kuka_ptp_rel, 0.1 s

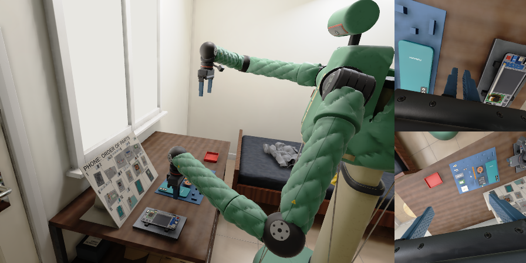R joints 93 22 -82 106 -86 98 -95, 681 82 504, 0 0 -100, 0 100 0, 110. L joints 14 46 -23 106 47 -97 35, 657 416 69, 0 0 -100, -13 99 0, 12. Torso joints 827. Camera 262 1160 720, 36 -86 -36, -91 -41 6

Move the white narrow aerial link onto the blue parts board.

L: PTP_REL {A1 -0.60, A2 1.17, A3 0.95, A4 -1.02, A5 0.89, A6 1.00, A7 -1.55}
